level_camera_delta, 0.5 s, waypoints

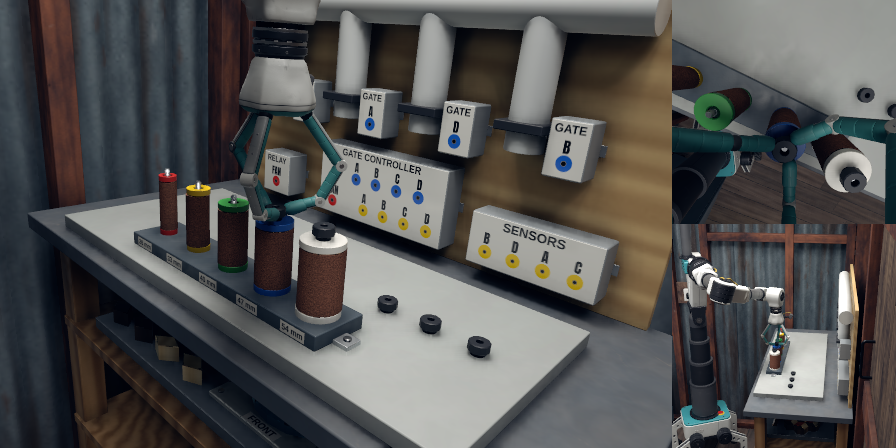R -59 224 611, 0 100 1, 68 0 -73, 21, tips 0 -16 166, 18 4 167, -10 13 166. Base. Camera 1196, 2 32 95, 100 -7 0

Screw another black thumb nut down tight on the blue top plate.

R499499498500501501502t500499500i501501500m499501500 B500500500
